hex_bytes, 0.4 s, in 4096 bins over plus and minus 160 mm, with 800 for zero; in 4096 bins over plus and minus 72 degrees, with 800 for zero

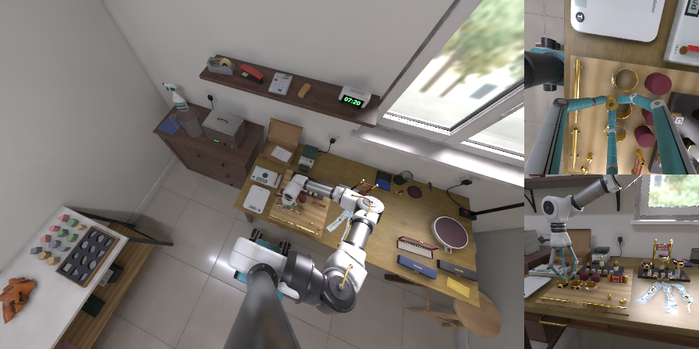R 156 1181 318, 0 100 0, 70 0 71, 18, tips 0 -16 198, 13 9 199, -13 8 199. Base. Camera 1256, 0 91 42, 100 0 0

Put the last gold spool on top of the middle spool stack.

7C7C1E6A8800800800FAF80080080080E7F07FE800800800800800800
